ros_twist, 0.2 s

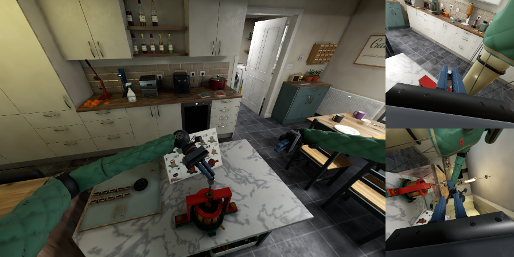R 591 -484 379, -40 91 0, 0 0 100, 20. L 488 -123 357, -76 -55 -35, -59 81 0, 11. Base. Camera 152 -15 825, 82 -8 -56, -10 -99 0

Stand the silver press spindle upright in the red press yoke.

right_twist: {linear: {x: 0.000, y: 0.000, z: 0.000}, angular: {x: 0.00, y: 0.00, z: 0.00}}
right_gripper: {position: 0.020}
left_twist: {linear: {x: -0.005, y: -0.005, z: -0.063}, angular: {x: 0.00, y: 0.00, z: 0.00}}
left_gripper: {position: 0.000}
cmd_vel: {linear: {x: 0.000, y: 0.000}, angular: {z: 0.00}}
